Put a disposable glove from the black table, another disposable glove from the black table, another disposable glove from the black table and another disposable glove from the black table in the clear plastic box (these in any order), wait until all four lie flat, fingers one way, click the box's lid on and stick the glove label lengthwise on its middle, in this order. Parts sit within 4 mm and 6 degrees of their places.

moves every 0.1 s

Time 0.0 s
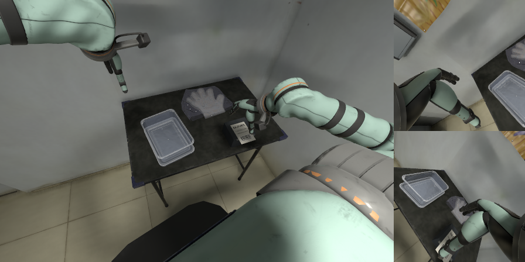C554 R539603339500600500448500585081t513490603i518589604m503590605e616570286 L448565344500600500552500415081t513510603i518411604m503411605e414503267 E468552

R500498499 L500498498
B504498499
B514491496
B527483492
B537477489
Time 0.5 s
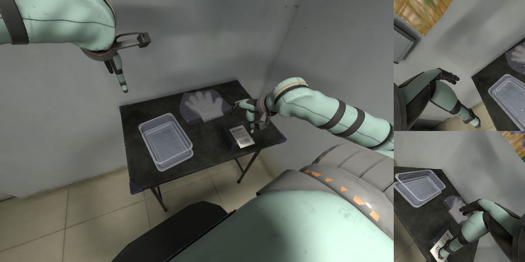C553 R539603341500600501448499585081t513490603i518589604m503590605e616570287 L448564345500600501552501415081t513510603i518411604m503411605e415503268 E468552

R499503509 L499504511 B543473487
B544472486
B540475488
B531481491
B518489494
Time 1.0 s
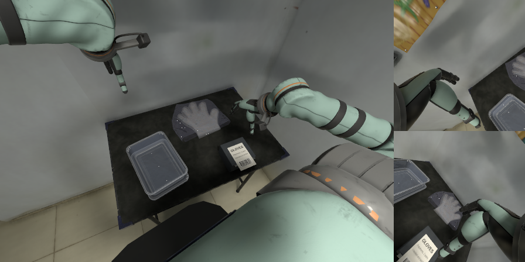C555 R539604338500600499448501585081t513490603i518589604m503590605e616569281 L448565342500600499552499415081t513510603i518411604m503411605e414502261 E468552

hold
hold
hold
hold
hold
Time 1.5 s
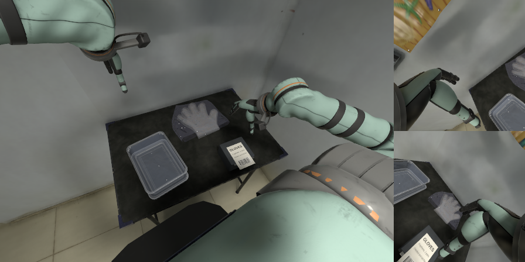C554 R539603340500600500448500585081t513490603i518589604m503590605e616570287 L448564344500600500552500415081t513510603i518411604m503411605e414503268 E468552

hold
hold
hold
hold
hold
